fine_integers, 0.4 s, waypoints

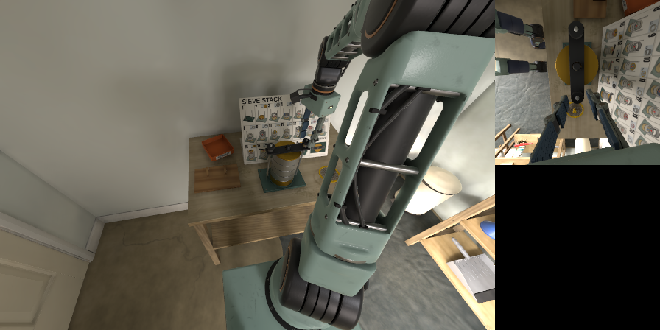R 465 -182 236, 0 0 -100, 97 26 -1, 43. Base. Head -10 50. Camera -4 122 692, 63 -11 -77, -17 -98 0
46481,-18230,23552,-19123,-24895,75,4255,0,0,0,-1741,8719

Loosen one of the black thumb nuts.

46487,-18240,23457,-19141,-24912,65,4251,-13,-2,2,-1746,8718
